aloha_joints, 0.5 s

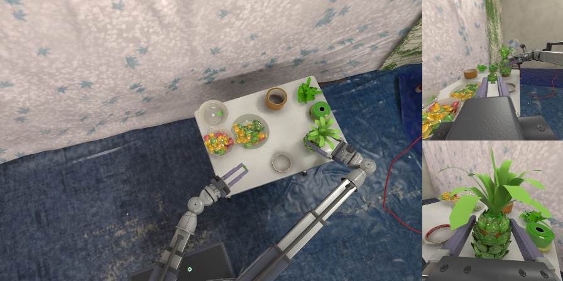R joints 67 174 174 80 -98 88, 543 -740 98, 84 51 -18, 52 -86 0, 78. L joints -42 40 56 90 -28 -90, 497 -388 140, 34 -94 0, -94 -34 1, 20. Torso joints 151. Camera 209 -150 1457, 32 -11 -94, -32 -95 0
[-0.737, 0.040, 0.056, 1.571, -0.492, -1.562, 0.25, 1.170, 0.174, 0.174, 1.391, -1.709, 1.544, 0.97, 0.151]

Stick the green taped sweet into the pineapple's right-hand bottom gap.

[-0.737, 0.040, 0.056, 1.571, -0.492, -1.562, 0.13, 1.170, 0.175, 0.175, 1.393, -1.709, 1.547, 0.36, 0.151]
